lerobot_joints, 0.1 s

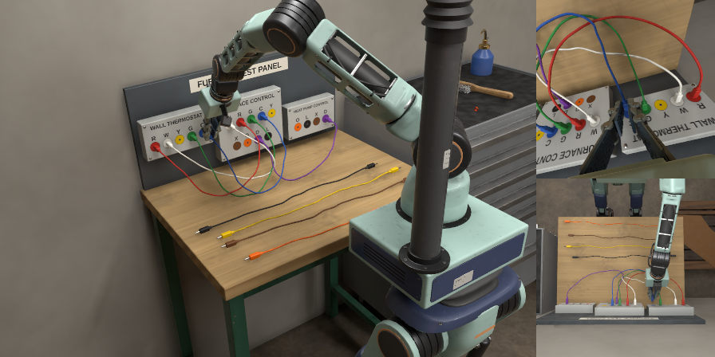R joints -50 46 -45 90 44 25 -12, 701 191 167, 57 1 -82, -1 100 0, 11. Torso joints 408. Base. Camera -622 742 785, 77 -42 -48, -51 -86 -6
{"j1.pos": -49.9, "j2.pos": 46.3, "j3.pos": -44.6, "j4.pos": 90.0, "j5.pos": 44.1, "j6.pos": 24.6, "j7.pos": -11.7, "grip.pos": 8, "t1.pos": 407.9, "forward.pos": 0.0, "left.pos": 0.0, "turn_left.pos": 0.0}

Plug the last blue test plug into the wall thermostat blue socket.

{"j1.pos": -49.2, "j2.pos": 47.1, "j3.pos": -44.4, "j4.pos": 88.5, "j5.pos": 44.1, "j6.pos": 25.2, "j7.pos": -11.5, "grip.pos": 0, "t1.pos": 408.0, "forward.pos": 0.0, "left.pos": 0.0, "turn_left.pos": 0.0}
